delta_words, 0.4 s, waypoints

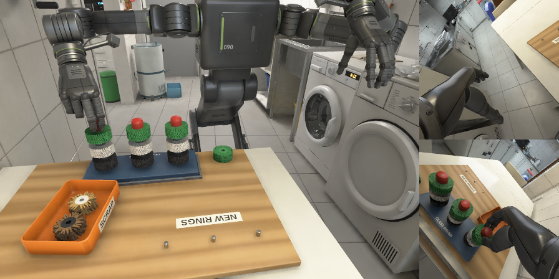R -271 256 527, 0 100 0, 49 0 -87, 21, tips 15 29 124, 23 65 125, 6 65 125, -10 41 57, -21 41 52. L 371 162 614, 0 100 0, -20 0 98, 96, tips 15 12 123, 21 -106 124, 4 -106 125, -13 -107 122, -28 -104 102. Base. Camera 421, 0 49 87, 100 -1 0

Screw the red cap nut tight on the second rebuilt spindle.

R near 1 cw 42 close 15t501512497i499493498m500494498r499500499l500501499 L right 0 B500500500
